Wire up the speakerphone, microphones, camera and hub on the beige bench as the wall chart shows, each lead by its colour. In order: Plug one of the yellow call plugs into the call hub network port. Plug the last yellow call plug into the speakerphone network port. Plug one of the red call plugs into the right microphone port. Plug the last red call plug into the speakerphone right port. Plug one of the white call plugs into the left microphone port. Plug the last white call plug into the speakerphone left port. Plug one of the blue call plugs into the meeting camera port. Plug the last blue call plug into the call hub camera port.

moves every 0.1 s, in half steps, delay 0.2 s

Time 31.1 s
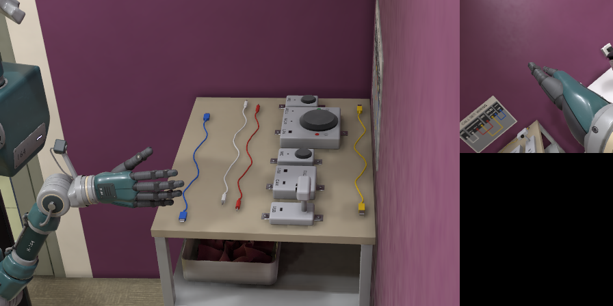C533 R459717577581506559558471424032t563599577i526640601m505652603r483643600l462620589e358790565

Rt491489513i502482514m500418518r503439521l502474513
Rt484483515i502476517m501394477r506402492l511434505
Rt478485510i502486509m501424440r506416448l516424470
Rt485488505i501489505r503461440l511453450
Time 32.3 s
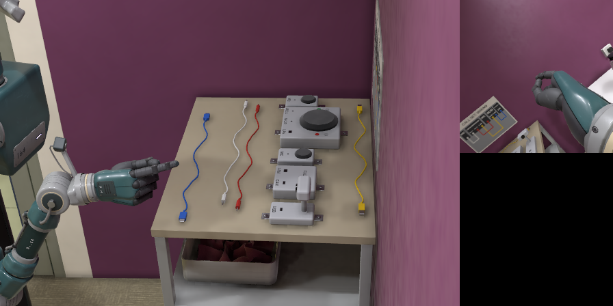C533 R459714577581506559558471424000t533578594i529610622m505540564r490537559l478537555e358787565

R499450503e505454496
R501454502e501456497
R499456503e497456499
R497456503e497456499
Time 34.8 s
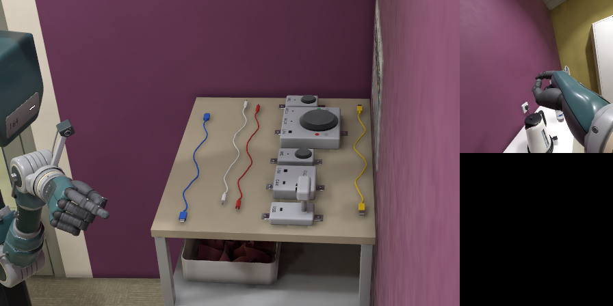C533 R444696501583539461485448416000t533578594i529610622m505540564r490537559l478537555e377764566

R329580415544574542500e570458501
R337582446553566537500e571450497
R355580474559558530500e571440490
R379576498561548523500e569434487
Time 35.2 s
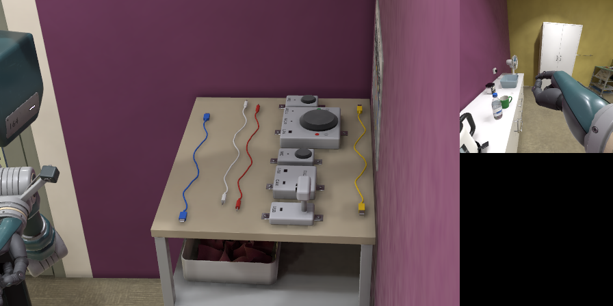C533 R404713472531574440451458423000t533578594i529610622m505540564r490537559l478537555e395755566

R405568514559538518500e562434485
R432558524555528511500e552436484
R453548529549520506500e542442486
R470538529539514503500e532452489
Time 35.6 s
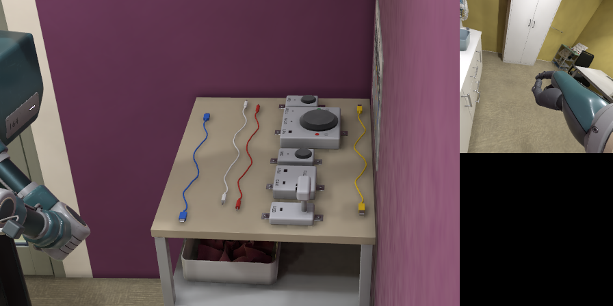C533 R380729471504596471433481429000t533578594i529610622m505540564r490537559l478537555e407742564

R481526526530510502500e523464492
R489516518522506501500e514474493
R493508511e507486495
R496502506504500501500
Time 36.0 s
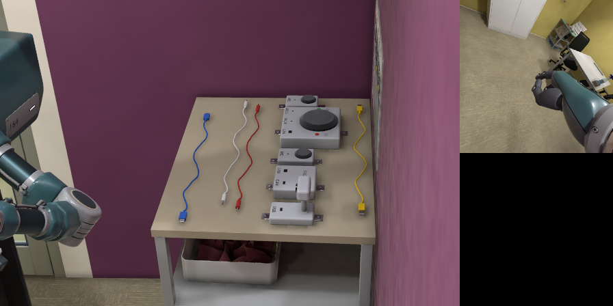C533 R374737477500600497426498432000t533578594i529610622m505540564r490537559l478537555e413734562

R499498504
hold
hold
hold
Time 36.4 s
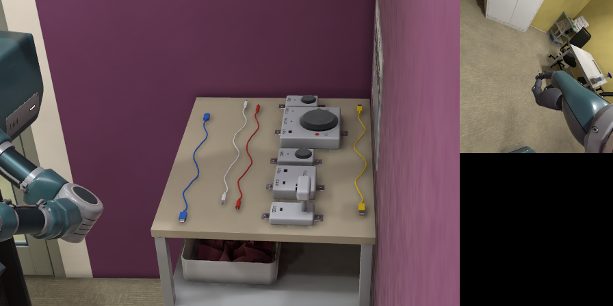C533 R374738478500600501426500433000t533578594i529610622m505540564r490537559l478537555e413733562

hold
R498498505
R496496506
hold
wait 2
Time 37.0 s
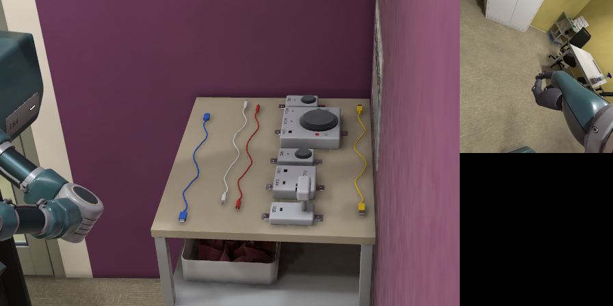C533 R374737479500600500426500433000t533578594i529610622m505540564r490537559l478537555e413733562

B500501502
B500503509
B499507521
R501498504 B499511535
B499515547
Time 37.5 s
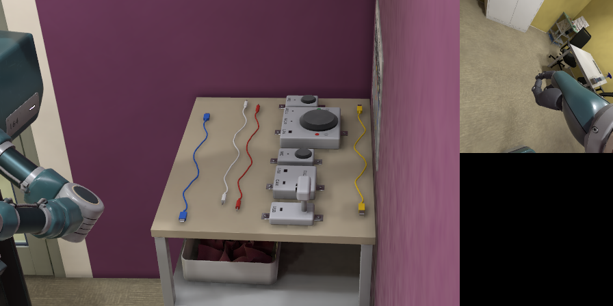C533 R375737479500600500427500432000t533578594i529610622m505540564r490537559l478537555e414733563

B498519557
B497522565
B497524573
B497525578
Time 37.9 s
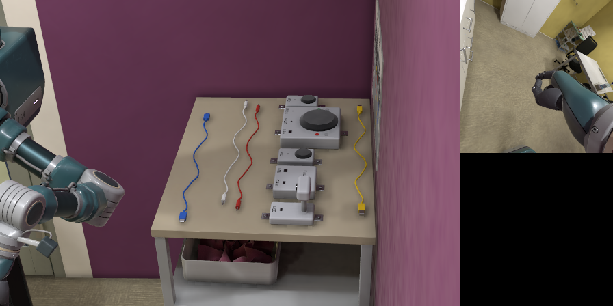C533 R396737489500600500436500423000t533578594i529610622m505540564r490537559l478537555e424733578

B497526581
B497527581
B497526579
B496525575
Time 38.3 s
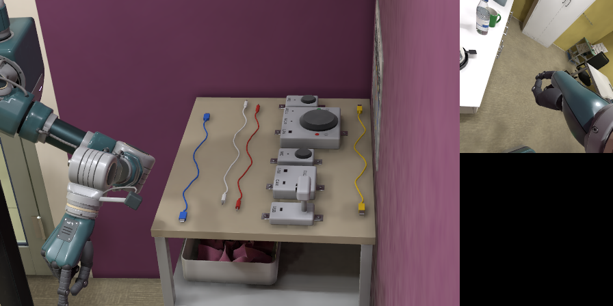C533 R434737518500600500457500410000t533578594i529610622m505540564r490537559l478537555e440733615

B497523570
B497520562
B498517552
B499513541
